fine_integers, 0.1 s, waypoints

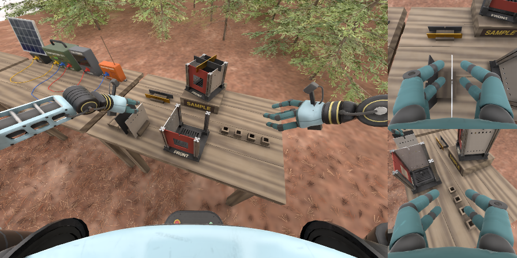R 445 -280 256, 54 54 -64, 71 -71 0, 46, tips 19 -31 131, 19 31 131, -19 31 131, -19 -30 131. L 576 292 176, 67 -23 -71, -33 -94 0, 28, tips 18 22 131, 19 -22 131, -19 -22 131, -19 22 131. Base. Camera 127 0 596, 60 1 -80, 1 -100 0
44519,-28019,25572,-23915,-9922,-11146,4581,1857,-3104,13070,1857,3097,13090,-1857,3101,13073,-1857,-3032,13072,57646,29215,17637,27528,-4751,11379,2788,1832,2200,13072,1857,-2208,13082,-1857,-2178,13099,-1857,2222,13062,0,0,0

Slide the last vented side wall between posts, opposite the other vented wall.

44509,-28031,25573,-23918,-9924,-11145,4629,1857,-3201,13051,1857,3097,13055,-1857,3060,13057,-1857,-3030,13051,57645,29201,15622,27429,-4786,11361,1982,1832,1811,13071,1857,-1813,13082,-1857,-1685,13099,-1857,1827,13062,20,13,0
